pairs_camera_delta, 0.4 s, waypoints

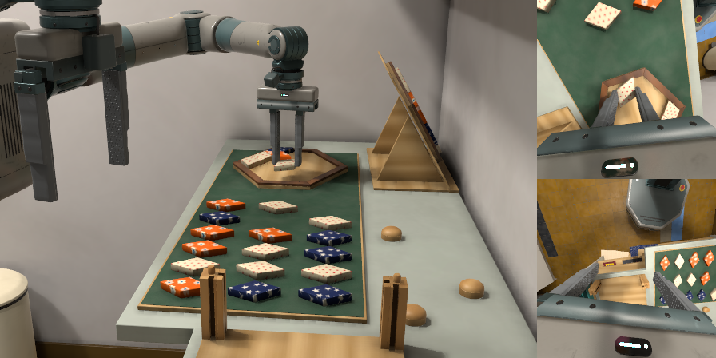R -215 -9 761, 0 95 32, 37 -30 88, 128. L 42 -44 1470, 0 95 32, -96 -9 27, 40. Base. Camera 500, 0 -95 -32

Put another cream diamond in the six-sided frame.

R: position x=+0 y=+0 z=+0 | L: position x=-35 y=-12 z=+39 rotation rx=+0.1 ry=-18.7 rz=-6.2 grip=-10
